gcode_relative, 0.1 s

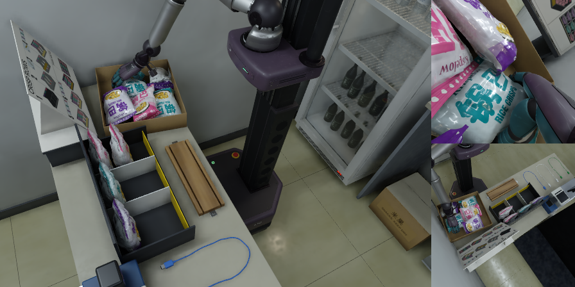R 472 -373 833, 0 -22 -98, 100 2 0, 96, tips 13 -24 116, 21 114 119, 4 113 122, -13 115 118, -28 110 98. Base. Camera 683 838 1896, -32 -55 -77, -90 42 8

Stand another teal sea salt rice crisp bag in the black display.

G91 G1 X-1.2 Y0.6 Z1.3
M100 (index) 0.0 -2.6 0.8
M100 (middle) 0.0 -2.1 -0.2
M100 (ring) 0.0 -2.9 -0.2
M100 (little) 1.1 -3.6 2.1
